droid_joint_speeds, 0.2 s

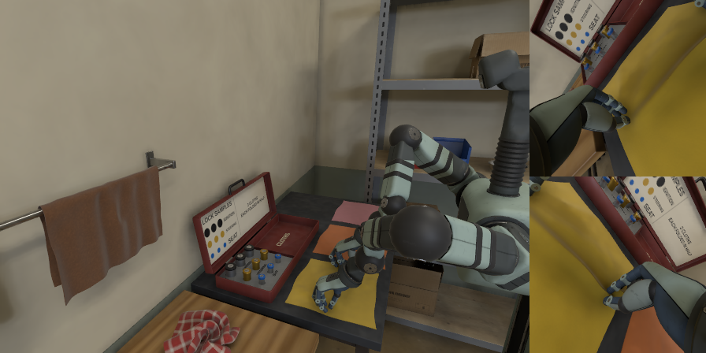R joints 131 -12 51 116 52 13 32, 433 24 13, 0 0 -100, 100 1 0, 15, tips 12 26 105, 18 42 105, 3 66 106, -11 39 102. L joints 130 47 41 135 51 30 -13, 436 217 14, 0 0 -100, -100 0 0, 6, tips 13 -33 105, 18 -50 106, 3 -53 105, -10 -41 103. Torso joints 599. Base. Camera 284 934 616, 41 -86 -30, -91 -42 -2

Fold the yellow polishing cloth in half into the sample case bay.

[0.00, -0.03, 0.01, 0.00, 0.03, -0.01, 0.07, 0.99, 0.000, 0.021, -0.002, 0.000, 0.000, -0.006, 0.000, 0.000, 0.000, 0.000, 0.000, 0.000, 0.00, 0.00, 0.00, 0.00, 0.00, 0.00, 0.00, 1.00, 0.000, -0.014, 0.000, 0.000, 0.000, 0.000, 0.000, 0.014, 0.001, 0.000, 0.000, 0.000, 0.000, 0.000, 0.000, 0.00]
